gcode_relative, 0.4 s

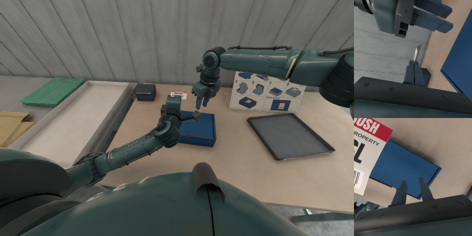R 536 -16 179, 3 6 -100, 67 -74 -2, 30. L 503 91 227, 99 6 -14, -14 0 -99, 0. Base. Head 11 47. Camera 107 15 538, 67 13 -73, 19 -98 0

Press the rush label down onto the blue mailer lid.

T1 G91 G1 X19.7 Y-11.5 Z-17.2 A-2.7 B1.9 C-10.6 S29.8
T2 G91 G1 X-28.5 Y-51.9 Z-63.9 A0.0 B-0.1 C-0.4 S0.3
